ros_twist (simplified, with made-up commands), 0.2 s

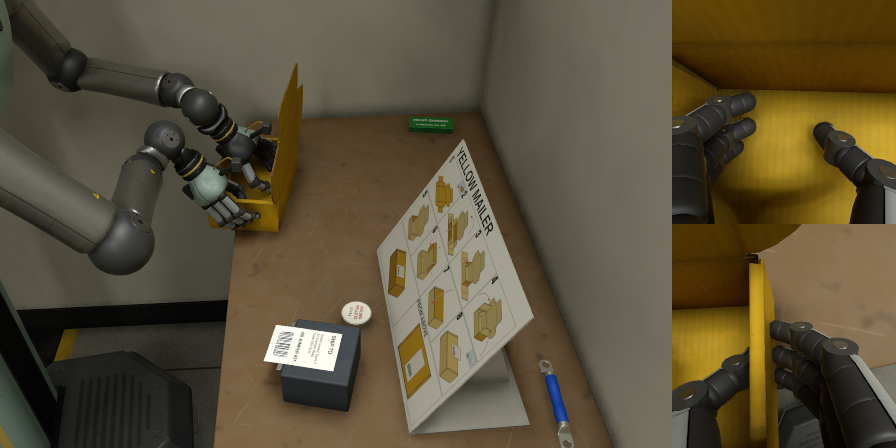R 486 12 42, 57 -18 -80, -29 -96 1, 4, tips 0 -25 144, 23 -3 145, 0 -4 145, -23 -4 144. L 557 167 26, 57 -6 -82, -32 -94 -15, 48, tips 0 35 145, 23 -32 147, 0 -32 147, -23 -43 147. Base. Camera 486 -1057 942, 13 74 -66, 98 -19 -2

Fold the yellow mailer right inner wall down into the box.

right_twist: {linear: {x: -0.007, y: -0.006, z: 0.005}, angular: {x: -0.11, y: 0.04, z: 0.04}}
right_gripper: {position: 0.000}
right_thumb: {thumb_x: 0.000, thumb_y: 0.000, thumb_z: 0.000}
right_index: {index_x: 0.000, index_y: 0.000, index_z: 0.000}
right_middle: {middle_x: 0.000, middle_y: 0.000, middle_z: 0.000}
right_ring: {ring_x: 0.000, ring_y: 0.000, ring_z: 0.000}
left_twist: {linear: {x: 0.001, y: 0.002, z: -0.001}, angular: {x: 0.00, y: 0.00, z: 0.00}}
left_gripper: {position: 0.048}
left_thumb: {thumb_x: 0.000, thumb_y: 0.000, thumb_z: 0.000}
left_index: {index_x: 0.000, index_y: 0.000, index_z: 0.000}
left_middle: {middle_x: 0.000, middle_y: 0.000, middle_z: 0.000}
left_ring: {ring_x: 0.000, ring_y: 0.024, ring_z: -0.008}
cmd_vel: {linear: {x: 0.000, y: 0.000}, angular: {z: 0.00}}
